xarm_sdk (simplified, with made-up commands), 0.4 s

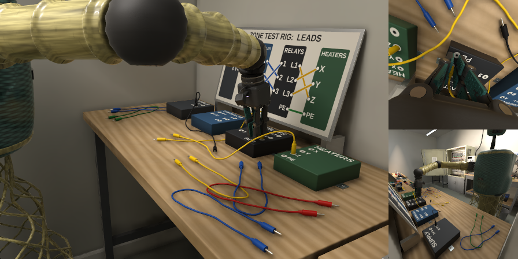R 780 -368 929, 20 4 -98, -13 99 1, 11. Base. Camera 195 -1133 1230, 42 86 -30, 90 -44 0
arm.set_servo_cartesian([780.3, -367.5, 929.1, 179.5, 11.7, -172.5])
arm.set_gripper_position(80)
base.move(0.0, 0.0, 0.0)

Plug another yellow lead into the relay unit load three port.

arm.set_servo_cartesian([779.9, -368.3, 914.4, 179.5, 9.7, -172.5])
arm.set_gripper_position(0)
